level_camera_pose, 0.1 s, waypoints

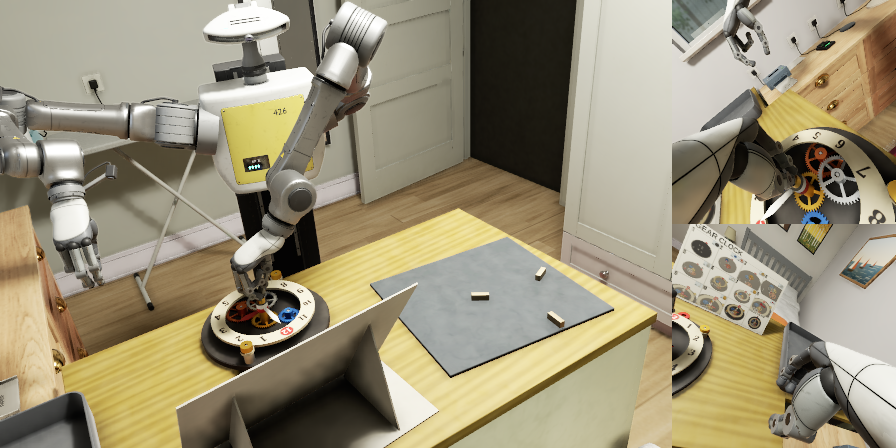R -538 553 917, 1 100 0, 25 0 -97, 38, tips 14 23 134, 26 78 135, 7 78 136, -11 43 71. L -242 667 965, 0 100 0, 91 0 42, 0, tips 18 -45 134, 26 -54 136, 6 -52 134, -11 -44 67. Base. Camera 762, -5 48 88, 99 11 0
R366638479501600500525500403038t500500500i500500500m500500500r500500500 L440667491500600500591500542000t500500500i500500500m500500500r500500500 B500500500

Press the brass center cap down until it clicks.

Rm500501500r500500499 L439663491500600501590499543002t499508500i501492501m500488501r500501502
